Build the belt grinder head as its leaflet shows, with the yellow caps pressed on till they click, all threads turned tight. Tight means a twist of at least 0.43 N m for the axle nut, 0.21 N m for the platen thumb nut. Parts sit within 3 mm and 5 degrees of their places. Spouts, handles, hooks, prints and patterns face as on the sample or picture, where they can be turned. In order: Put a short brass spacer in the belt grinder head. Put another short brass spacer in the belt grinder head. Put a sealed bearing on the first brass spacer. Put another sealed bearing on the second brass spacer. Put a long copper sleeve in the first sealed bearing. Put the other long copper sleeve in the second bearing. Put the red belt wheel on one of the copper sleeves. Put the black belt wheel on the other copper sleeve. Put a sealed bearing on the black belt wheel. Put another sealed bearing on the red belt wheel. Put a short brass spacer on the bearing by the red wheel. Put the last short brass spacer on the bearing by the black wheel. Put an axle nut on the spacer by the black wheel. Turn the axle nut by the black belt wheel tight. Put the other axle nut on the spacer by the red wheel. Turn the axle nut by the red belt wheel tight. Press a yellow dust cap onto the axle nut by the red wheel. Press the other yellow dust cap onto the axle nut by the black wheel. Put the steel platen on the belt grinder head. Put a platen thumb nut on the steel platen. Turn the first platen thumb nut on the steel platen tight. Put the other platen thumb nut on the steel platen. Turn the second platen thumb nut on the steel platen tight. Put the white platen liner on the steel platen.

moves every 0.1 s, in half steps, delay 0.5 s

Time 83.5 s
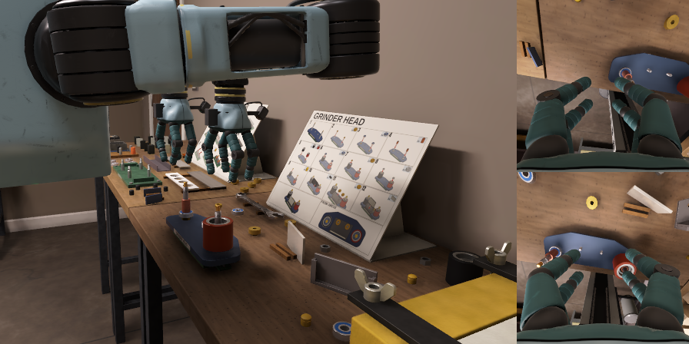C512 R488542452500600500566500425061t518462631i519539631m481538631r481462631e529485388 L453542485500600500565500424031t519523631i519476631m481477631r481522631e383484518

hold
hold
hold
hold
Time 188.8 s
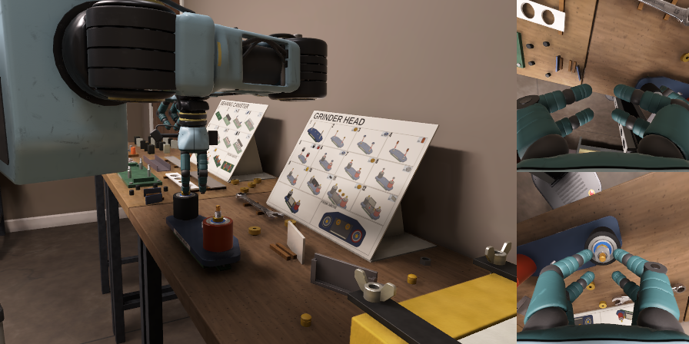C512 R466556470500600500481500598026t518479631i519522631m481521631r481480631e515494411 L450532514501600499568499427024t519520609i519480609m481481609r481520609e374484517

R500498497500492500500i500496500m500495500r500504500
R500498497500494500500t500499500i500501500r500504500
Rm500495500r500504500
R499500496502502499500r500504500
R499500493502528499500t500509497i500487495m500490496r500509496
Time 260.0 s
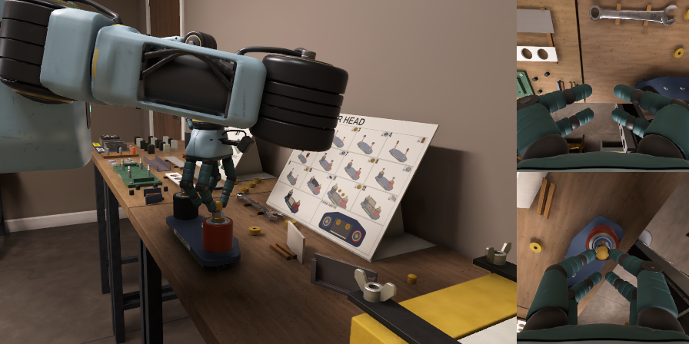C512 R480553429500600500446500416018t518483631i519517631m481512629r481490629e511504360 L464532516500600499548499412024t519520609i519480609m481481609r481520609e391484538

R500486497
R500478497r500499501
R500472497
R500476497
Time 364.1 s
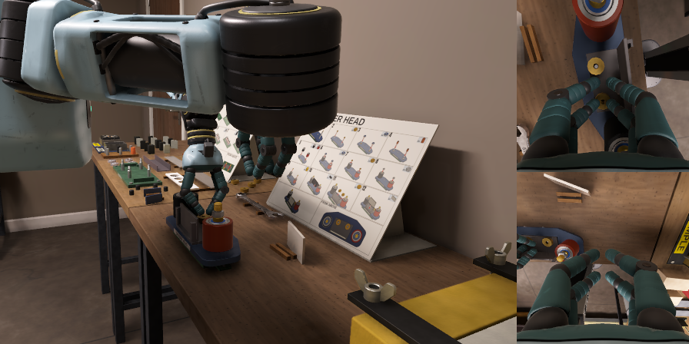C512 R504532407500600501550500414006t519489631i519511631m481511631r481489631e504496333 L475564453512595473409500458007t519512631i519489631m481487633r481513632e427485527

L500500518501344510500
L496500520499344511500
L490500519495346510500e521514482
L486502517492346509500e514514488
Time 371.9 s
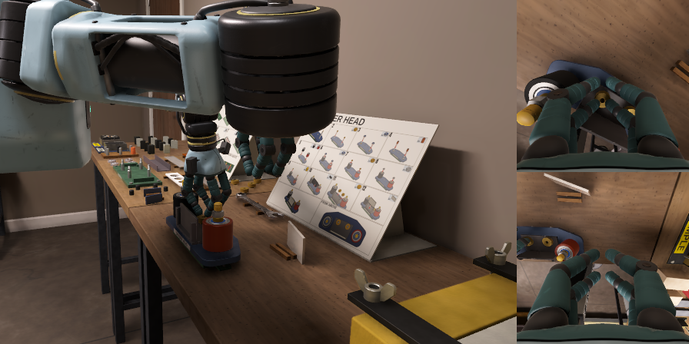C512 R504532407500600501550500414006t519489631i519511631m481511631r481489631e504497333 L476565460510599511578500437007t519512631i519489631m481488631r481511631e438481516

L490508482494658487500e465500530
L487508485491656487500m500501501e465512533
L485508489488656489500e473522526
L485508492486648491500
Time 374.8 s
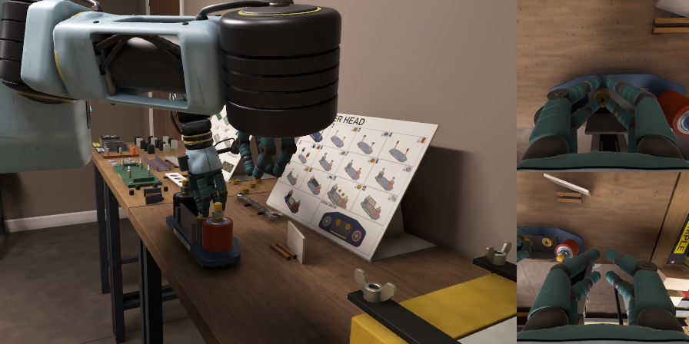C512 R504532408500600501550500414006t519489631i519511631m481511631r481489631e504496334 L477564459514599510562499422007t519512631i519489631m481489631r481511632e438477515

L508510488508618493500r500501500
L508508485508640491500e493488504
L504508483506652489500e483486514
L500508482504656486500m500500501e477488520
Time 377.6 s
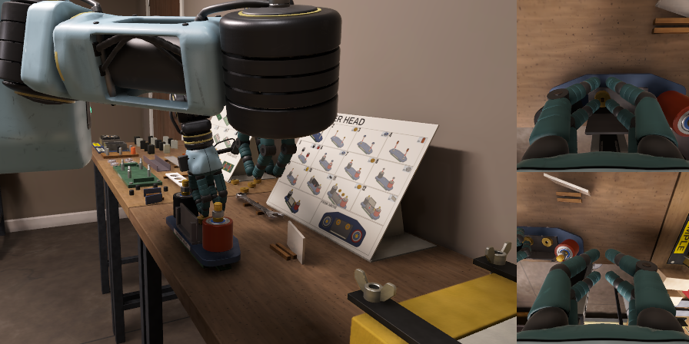C512 R504532407500600501550500414006t519489631i519511631m481511631r481489631e504497334 L477565459514599510562499422007t519512631i519489631m481489631r481512631e438474514

hold
hold
L498508501
L498516501500508497500
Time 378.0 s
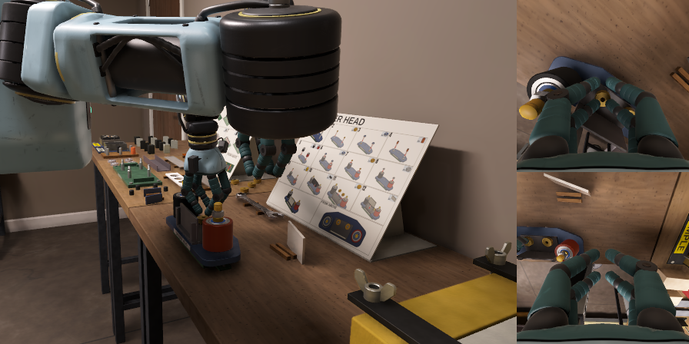C512 R504532408500600501550500414006t519489631i519511631m481511631r481489631e504497334 L476565461505599512591500458007t519512631i519489631m481489631r481512631e439475513

L502514496502542496500
L505510493505582496500
L509508489506618492500
L509506486506640489500e489492509
L507506483505650488500m500498502r500498499e485490513
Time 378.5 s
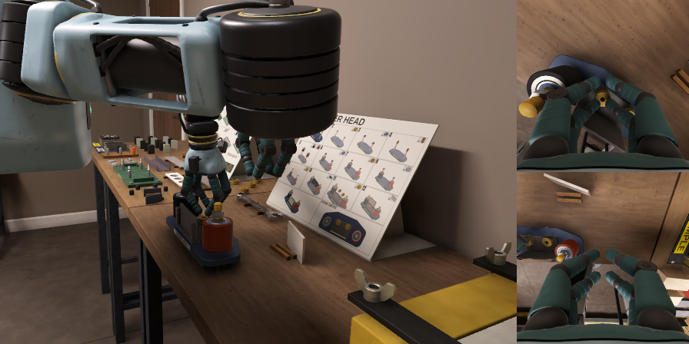C512 R504532408500600501550500414006t519489631i519511631m481511631r481489631e504497334 L476565461505599512591500459007t519512631i519489631m481489631r481512631e440475513

L504506483504654486500e477490522
L500506482501656486500m500498503e473492526
L497506481495656485500m500497503r500497499e468498530
L493506482494656487500
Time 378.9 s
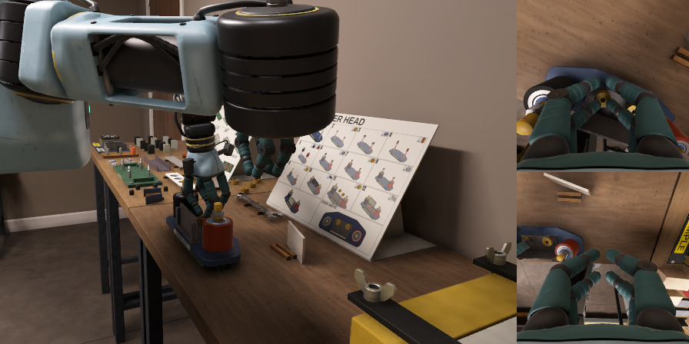C512 R504532407500600501550500414006t519489631i519511631m481511631r481489631e504497334 L477566459513599510564500423007t519512631i519489631m481490629r481513631e439475513

L491506484490656488500m500496504
L488506486488656489500
L487506488486648491500
L489500491486608493500
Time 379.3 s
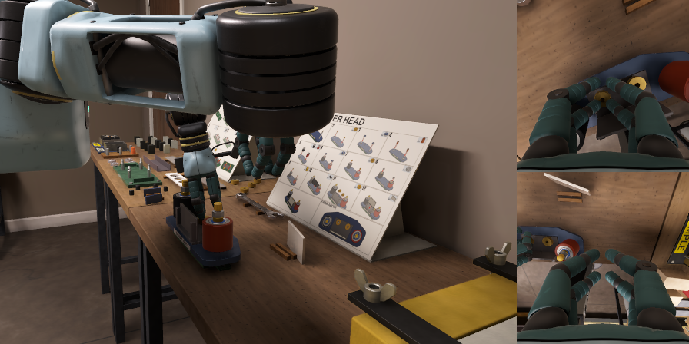C512 R504532408500600501550500414006t519489631i519511631m481511631r481489631e504497334 L477566456522597496484500401007t519512631i519489631m481490629r481513631e435472517

L493494492492554497500m500495503
L500494494497484500500m500495503r500499500
L506494498504426502500r500501500
L510496502505384503500e515452471
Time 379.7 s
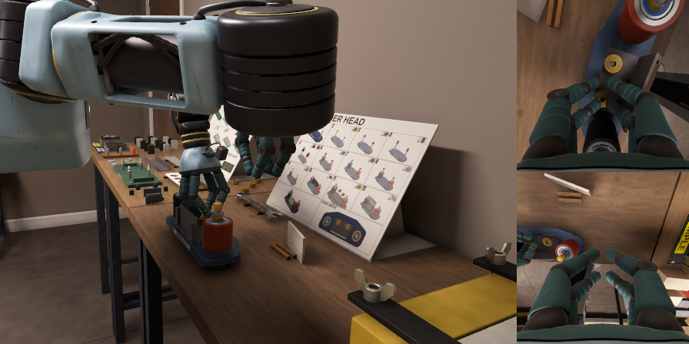C512 R504532408500600501550500414006t519489631i519511631m481511631r481489631e504497334 L475565454514596476414500449007t519512631i519489631m481490631r481512631e430475522

L509500508508362506500m500499499
L510500512507350508500m500502498
L507500515505346509500
L506500516504344510500m500502498e535492461
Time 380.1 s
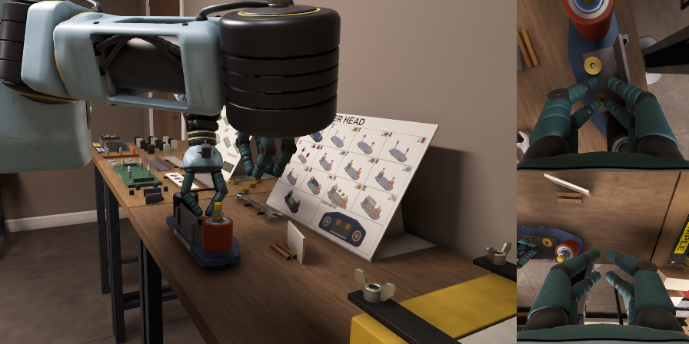C512 R504532408500600501550500414006t519489631i519511631m481511631r481489631e504497333 L475564453508595470404500472007t519512631i519489631m481488633r481510630e429476523

L503500519501344510500e534498463
L499500520499344511500
L493500519498346510500
L487500519495346510500
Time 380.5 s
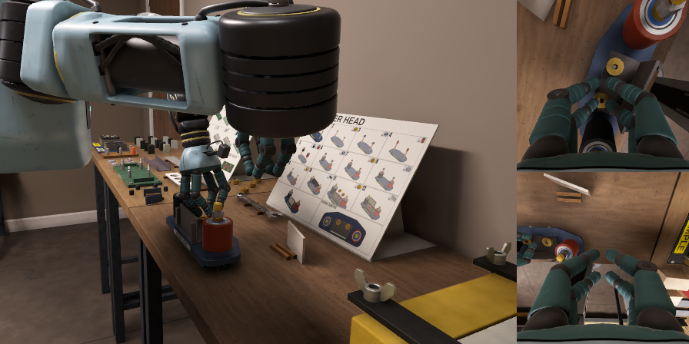C512 R504532407500600501550500414006t519489631i519511631m481511631r481489631e504497334 L477564455521597487449499414007t519512631i519489631m481487632r481511631e433470517

L485504516494354508500e514510488
L487510509495394507500
L493516504498446504500
L499514498502518499500
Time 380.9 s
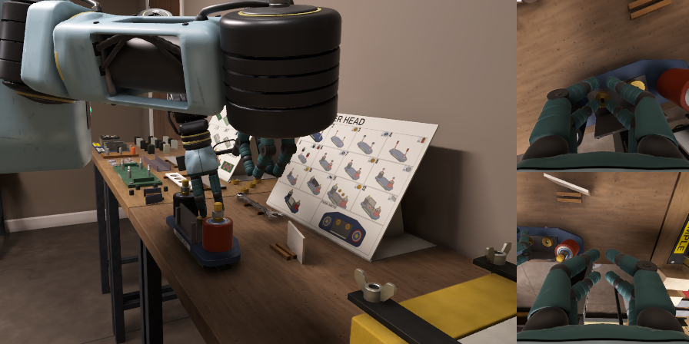C512 R504532407500600501550500414006t519489631i519511631m481511631r481489631e504497334 L478565458518598506534499406007t519512631i519489631m481488631r481511631e438470512

L505508493505574496500
L508508488506618492500m500500501r500501501
L508508485506642489500e491494508
L506508482505652488500e485492513
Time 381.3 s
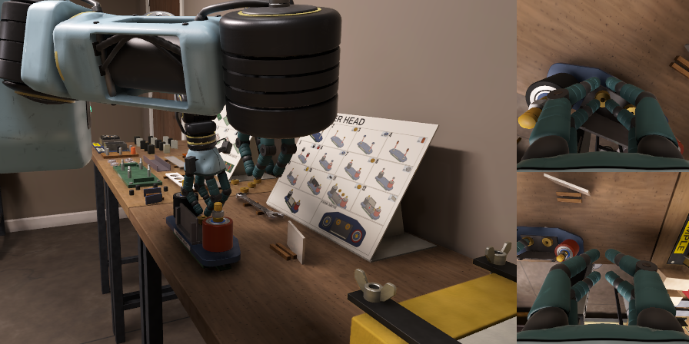C512 R504532408500600501550500414006t519489631i519511631m481511631r481489631e504497333 L476566460507599512588500453007t519512631i519489631m481488631r481511631e440472511

L503508482504656486500e479492521
L499508480501656486500m500500502r500501502e474498528
L494508481497658487500e469502535
L491508484494658487500r500502502e468508536
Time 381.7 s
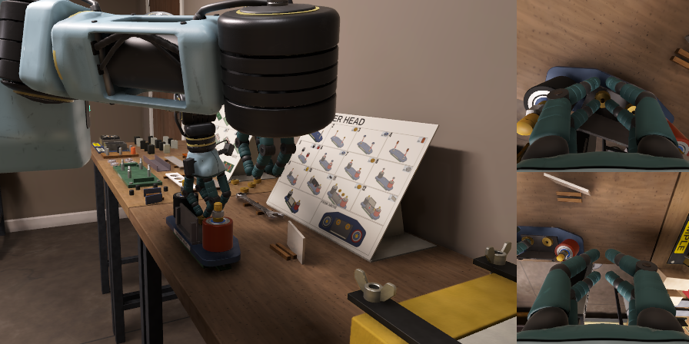C512 R504532407500600501550500414006t519489631i519511631m481511631r481489631e504497334 L477566459513599510565500424007t519512631i519489631m481489630r481511630e439471511

L490508485491658487500
L487508488488656489500
L485508489486648491500r500503501
L488508492486610493500
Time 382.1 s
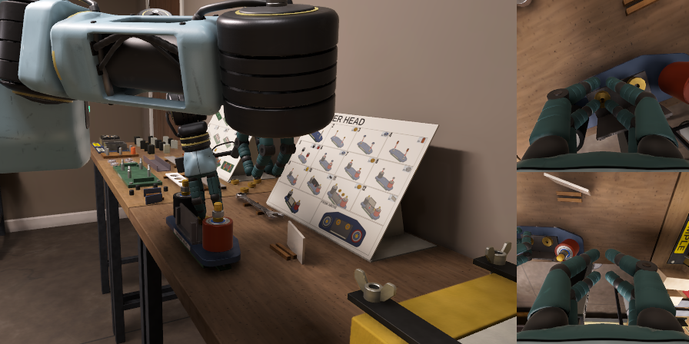C512 R504532408500600501550500414006t519489631i519511631m481511631r481489631e504497334 L477565456522597496484500401007t519512631i519489631m481488631r481510631e435470515

hold
L495510494r500503501
hold
Lm500498501
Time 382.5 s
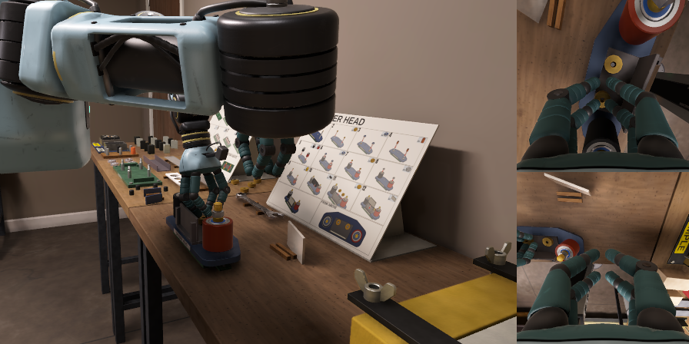C512 R504532408500600501550500414006t519489631i519511631m481511631r481489631e504497334 L475565454514596476414499448007t519512631i519489631m481489631r481510631e430473521

hold
L498506494m500497502
L498498494
L500494494500480500500m500497502
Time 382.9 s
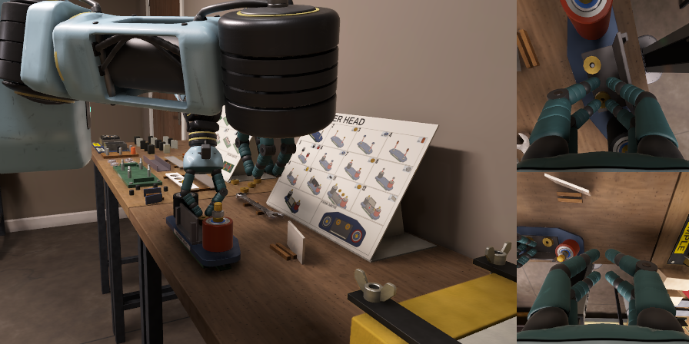C512 R504532408500600501550500414006t519489631i519511631m481511631r481489631e504497334 L474565453505595469402500482007t519512631i519489631m481490631r481511631e429477523

L505494496503440500500m500496502e505464485
L510496502507400502500r500500501
L511498506507370505500m500499500r500499499
L509500511507356508500m500501499r500498499
L509500513505348509500e532470454
L507500518505346509500m500501499e534482454
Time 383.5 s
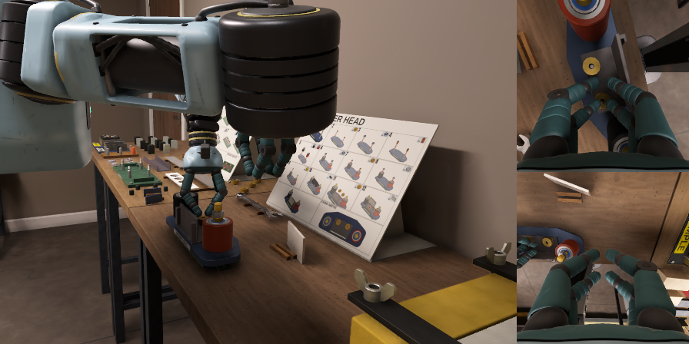C512 R504532408500600500550500414006t519489631i519511631m481511631r481489631e504497334 L475565453507595469403499477007t519512631i519489631m481489632r481513632e429475522

L504500517504344510500e534492457
L500500518502344511500e531500465
L494500518499344511500e526506472
L490500519496344511500e521508479
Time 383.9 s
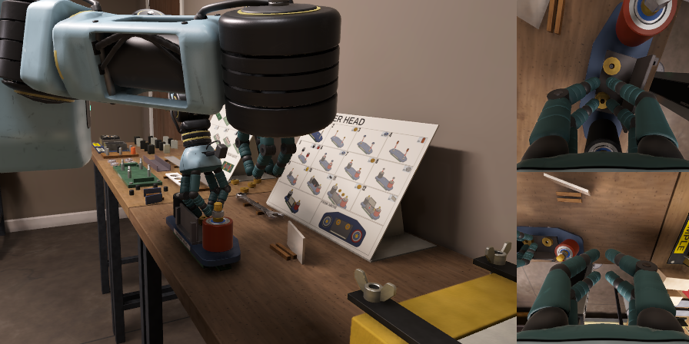C512 R504532407500600501550500414006t519489631i519511631m481511631r481489631e504496333 L477565454521596483440499420007t519512631i519489631m481488632r481512631e433468516

L486502517494346508500e515508487
L485506513495372507500
L488514508495418504500
L496516501500482500500
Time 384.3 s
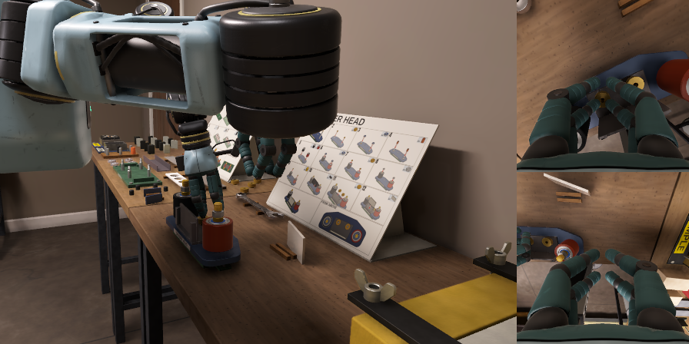C512 R504532407500600501550500414006t519489631i519511631m481511631r481489631e504497334 L478565458520598504523499403007t519512631i519489631m481488631r481512631e438467510

L503512497503548497500
L508510491506600495500
L509510486506632492500e494496505
L507508483506648489500e489494509
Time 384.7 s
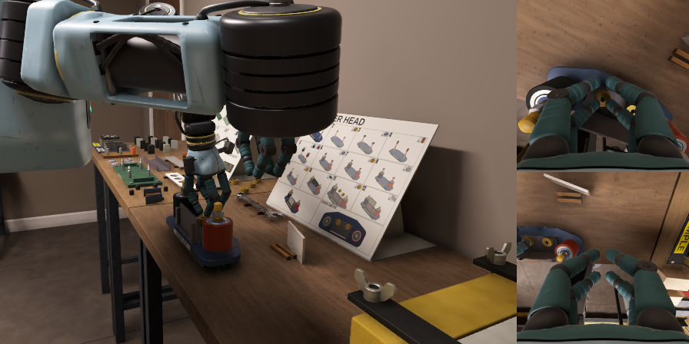C512 R504532408500600501550500414006t519489631i519511631m481511631r481489631e504496333 L476565460507599512586500449007t519512631i519489631m481488631r481512631e440468508

L503508482504654486500e482496519
L499508480501656486500m500501501e478498524
L496508480498658486500e474500531
L491508481495658485500e472506535
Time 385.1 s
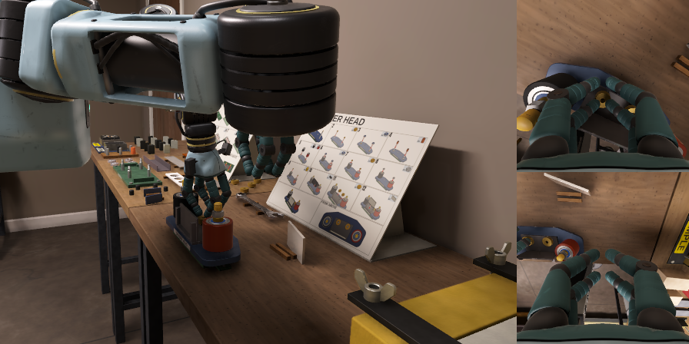C512 R504532407500600501550500414006t519489631i519511631m481511631r481489631e504496333 L477566460511599511572500430007t519512631i519489631m481488631r481511631e440468509

L488508484493658485500
L485508486490656488500
L485508489486656491500r500501501
L486504491486632493500m500502501
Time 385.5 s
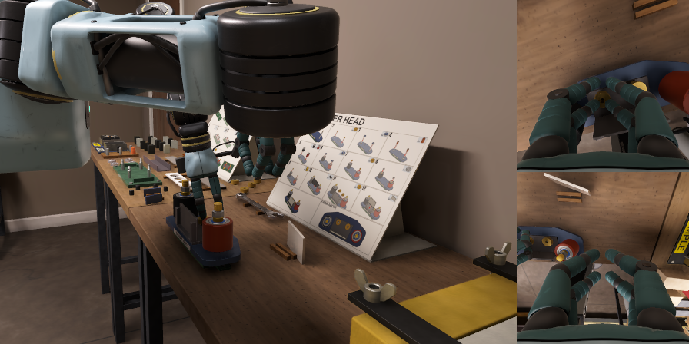C512 R504532407500600501550501414006t519489631i519511631m481511631r481489631e504497334 L478566456522598498495499400007t519512631i519489631m481488631r481511631e436466512

L489496494488586495500
L496494495495520497500
L503494497502454499500m500500501
L508496501507404502500m500499501e512444465
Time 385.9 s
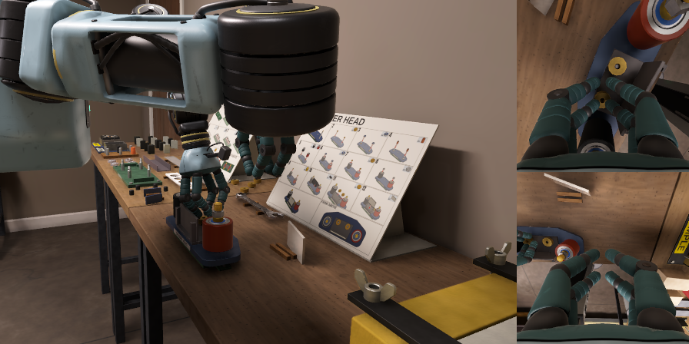C512 R504532408500600501550500414006t519489631i519511631m481511631r481489631e504496333 L476565454516596478421500439007t519512631i519489631m481488631r481511631e431470519

L510498505507372505500m500499500
L509498511507356508500
L509500513505348509500m500499499
L509500516505344509500r500499499e533478450
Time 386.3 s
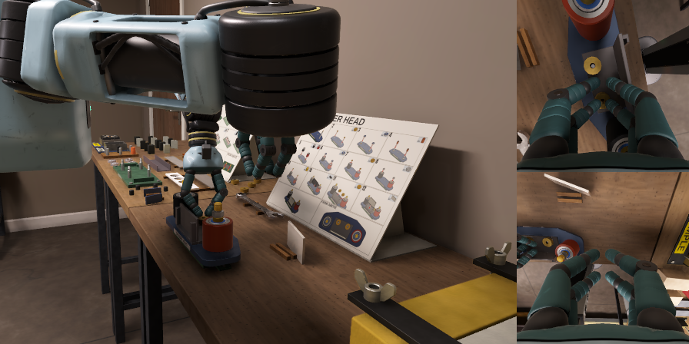C512 R504532408500600500550500414006t519489631i519511631m481511631r481489631e504496333 L475565453507595469403499476007t519512631i519489631m481490631r481512631e430473521

L504500517504344510500e533488453
L499500520502344511500e530496458
L493500519499344511500e525502471
L489502518496344511500e520506477
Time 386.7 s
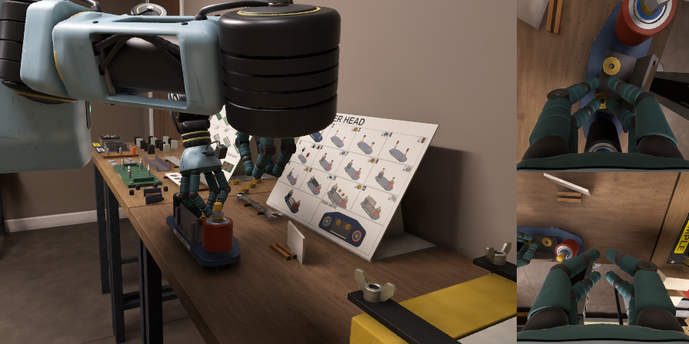C512 R504532407500600501550500414006t519489631i519511631m481511631r481489631e504497334 L477565454521596483440499420007t519512631i519489631m481489632r481512632e434464514

L486502517494346508500e514506485
L486502515495372507500
L489500509495418504500
hold
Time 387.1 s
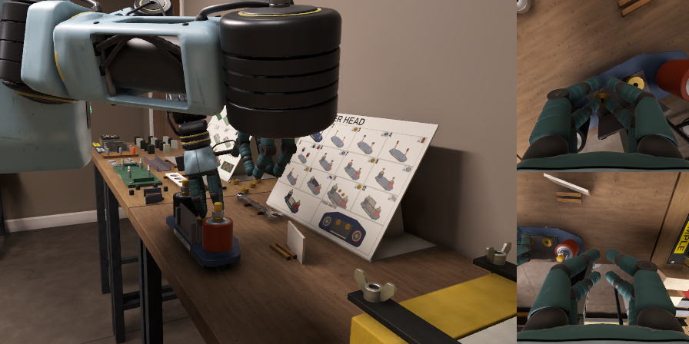C512 R504532407500600501550500414006t519489631i519511631m481511631r481489631e504497334 L478565458520598504523499403007t519512631i519489631m481489631r481511631e438463507

hold
hold
hold
hold
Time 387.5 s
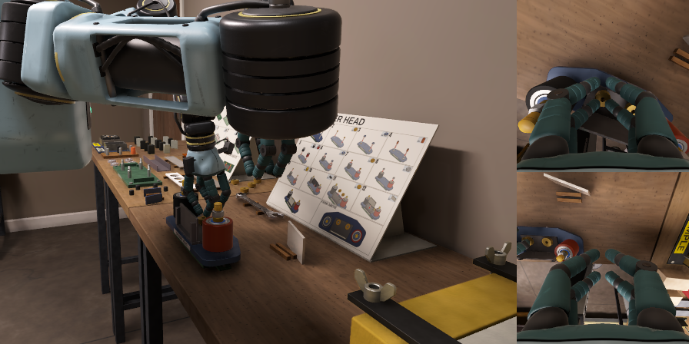C512 R504532407500600501550500414006t519489631i519511631m481511631r481489631e504497334 L476565460508599512586500450007t519512631i519489631m481489631r481511631e440464505

hold
hold
hold
L497500500
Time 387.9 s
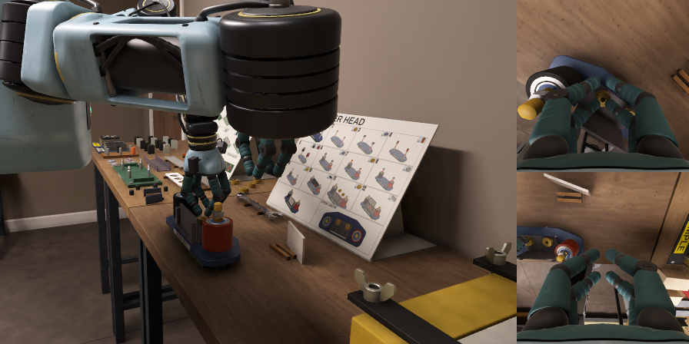C512 R504532407500600501550501414006t519489631i519511631m481511631r481489631e504497334 L476565461506599512591500458007t519512631i519489631m481489631r481511631e440464506

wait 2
L498508501
L500516500500506500500
L503518497503540497500
L506514492506582495500
L508516488508618493500r500501501e503502497
L508518485508640491500m500500501e498500504
L506520482505650488500e494500511
L501520480502654487500m500501502r500502502e489502518
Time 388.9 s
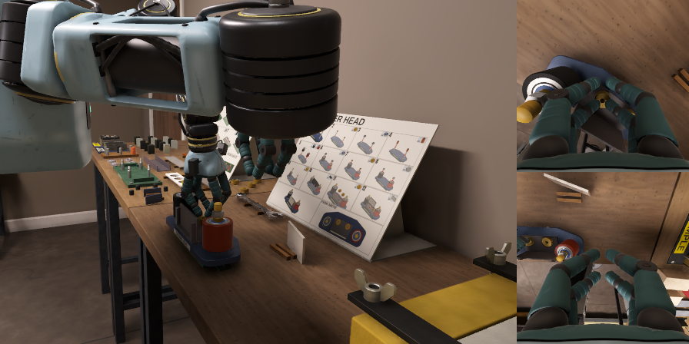C512 R504532407500600501550500414006t519489631i519511631m481511631r481489631e504497334 L476566460507599512589500454007t519512631i519489631m481488630r481511630e441465505

L497520481499656487500e483504526
L493520482498656486500e477524544
L491520484493656485500e470546563
L488520486491652487500m500502503r500503503e470564569
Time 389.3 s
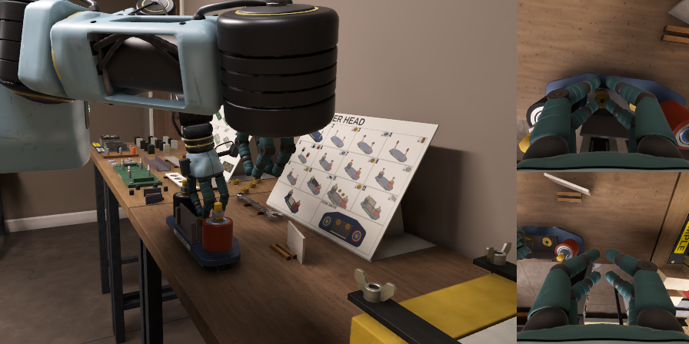C512 R504532407500600501550501414006t519489631i519511631m481511631r481489631e504497334 L478566458518598507537500407007t519512631i519489631m481488630r481510630e439464506

L488520489488636489500e473568560
L489520491488616492500r500503503e481562545
L491522492488592495500
L491522492489574496500m500500502
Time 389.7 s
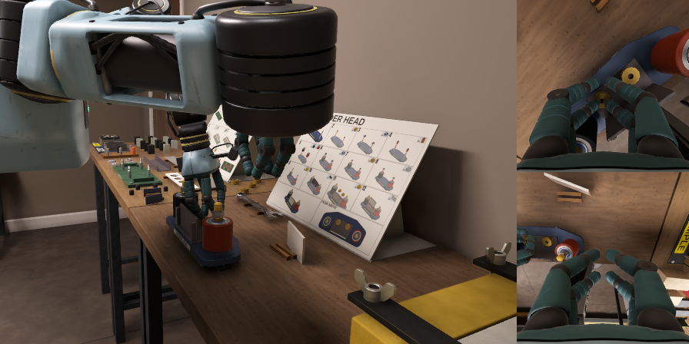C512 R504532407500600501550501414006t519489631i519511631m481511631r481489631e504497334 L477566455521597488453500412007t519512631i519489631m481488630r481510630e435465512

L493522492490550498500
hold
Lm500499502
hold
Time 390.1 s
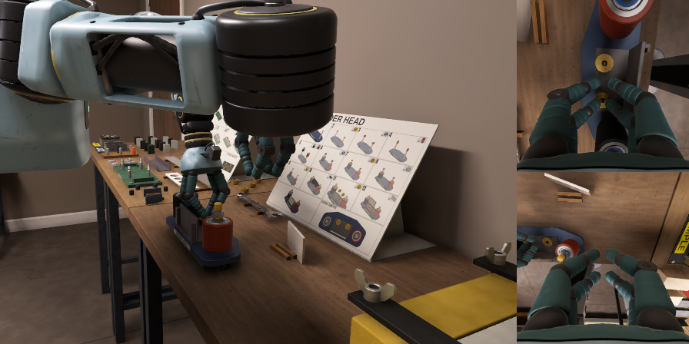C512 R504532408500600501550500414006t519489631i519511631m481511631r481489631e504497334 L475565454511596473407500463007t519512631i519489631m481490631r481511631e431472520

hold
Lm500498501
L496516493r500502501
L496502493m500497501
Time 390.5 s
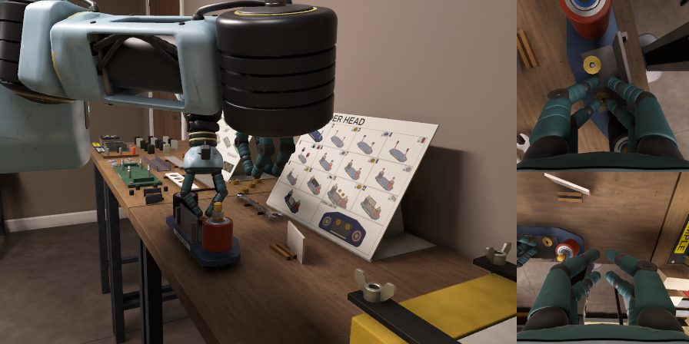C512 R504532408500600500550500414006t519489631i519511631m481511631r481489631e504497334 L475565453505595470401500483007t519512631i519489631m481490631r481512631e430476522

L500496494497478500500
L505494496500440500500
L507496499504402502500r500502501e509446471
L507496502505382503500m500499500r500501500
L508498506507374505500m500500499r500499499
L509500511505370506500m500501499
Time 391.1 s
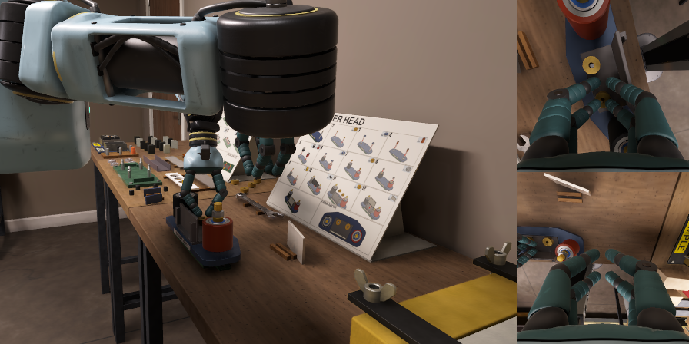C512 R504532408500600500550500414006t519489631i519511631m481511631r481489631e504497334 L475565453505595469402500481007t519512631i519489631m481490631r481512631e430475522

R498500501 L507502515505368509500r500498499
L505502515502368509500
L502500517502368509500e528496465
L499500517501370510500e526496466
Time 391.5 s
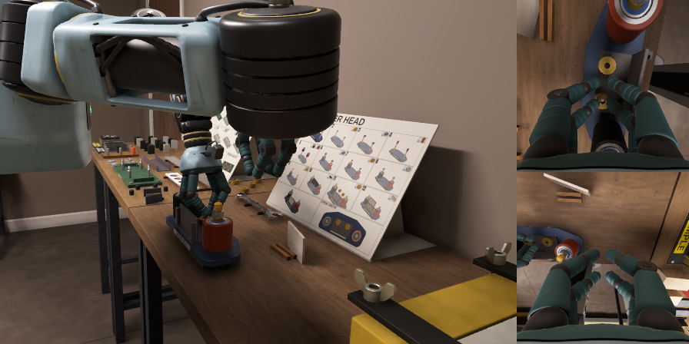C512 R504532407500600501550500414006t519489631i519511631m481511631r481489631e504497333 L476565454519596480428500430007t519512631i519489631m481488632r481513632e432467517

L496506514501392507500e523502475
L497514508501430504500e520510483
L497522503e516512488
L497522503
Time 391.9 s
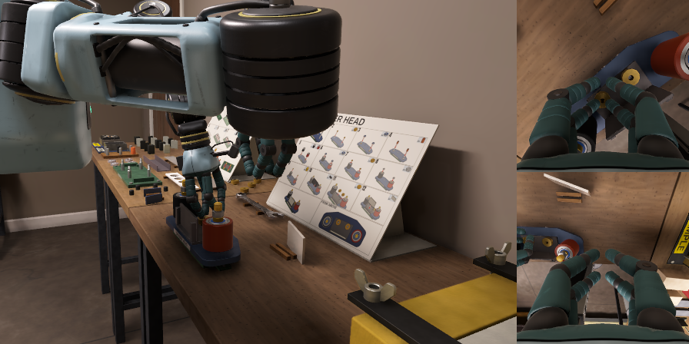C512 R504532408500600500550500414006t519489631i519511631m481511631r481489631e504497334 L478565456522597498494499400007t519512631i519489631m481488631r481512631e436465511

L497522497499514498500
L499520493499546496500
L499520490499576493500
L499518487499592490500
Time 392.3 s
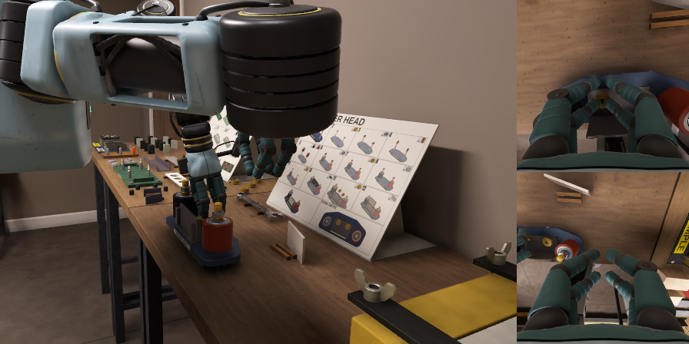C512 R504532407500600501550500414006t519489631i519511631m481511631r481489631e504496334 L478566458517598508541500409007t519512631i519489631m481488631r481512631e439465508

L497518487498598491500m500500503r500498500
L497518487496600490500m500499504e488502516
L497518487495602491500r500497500
L495518488494602490500e484518530
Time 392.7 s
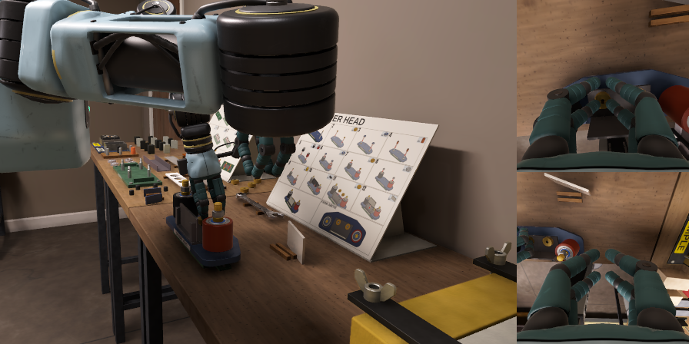C512 R504532408500600501550500414006t519489631i519511631m481511631r481489631e504497334 L478566458519598505524500403007t519512631i519489631m481489629r481513631e439466508

L498518489494586490500m500497505e485536537
L501518492493556492500m500495505e491536529
Le497528518
Lm500490506r500497499
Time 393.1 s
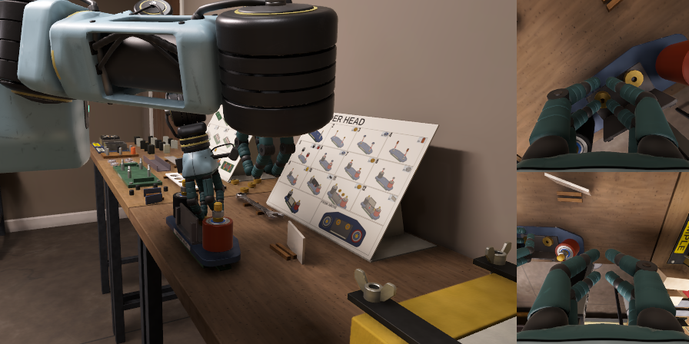C512 R503532408500600501550500414006t519489631i519511631m481511631r481489631e504497334 L477566456522597493470500405007t519512631i519489631m481491629r481513631e436465511

Lm500488506
Lm500487506
L500516497m500485506
L499504498m500484506
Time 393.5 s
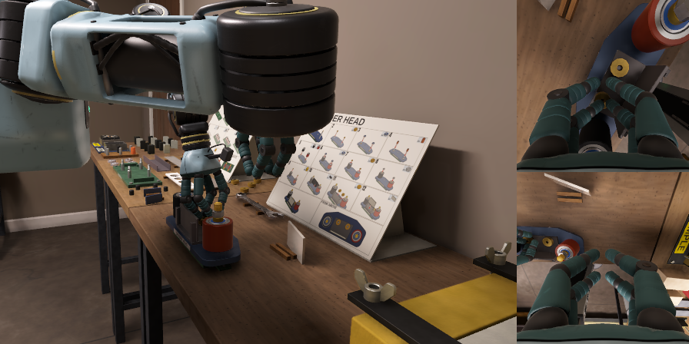C512 R504532408500600501550500414006t519489631i519511631m481511631r481489631e504497334 L477566454520597483438499422007t519512631i519489631m481495629r481512632e434467515

L499492498499496496500m500483507r500497498
L503490503500468497500m500482507r500497498
L505492506503434500500m500482506
L506498510503408503500m500485503r500501500
L505500512502394506500m500499499r500502501e523494472
L502500514501390507500m500508496e522496473
